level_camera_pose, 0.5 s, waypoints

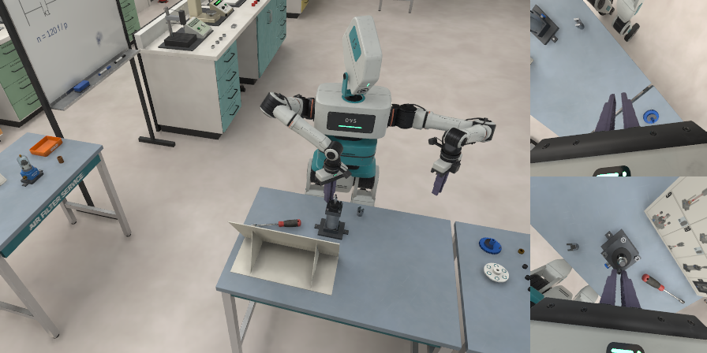R 245 1185 1215, 0 100 0, -89 0 -46, 10. L 668 1090 1152, 0 100 -1, 77 0 64, 14. Base. Camera 1348, -2 65 76, 100 3 0
R561796554500600500411500454010 L667773538500600499577500564014 B500500500

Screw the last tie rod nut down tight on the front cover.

R563796554500600500406500535025
